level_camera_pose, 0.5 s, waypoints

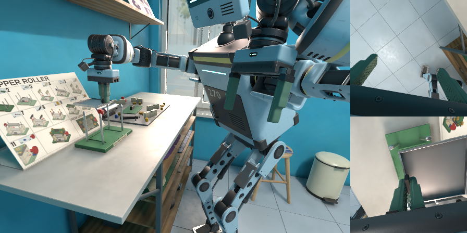R -276 185 733, -1 100 -1, -97 -1 26, 7. L 157 103 371, -14 98 -15, -41 8 91, 110. Base. Camera 370, 1 32 95, 100 -4 0
R431546433499600499403499526007 L539526343486598485459508591110 B500500500

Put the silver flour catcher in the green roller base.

R430569437499600499403500526000
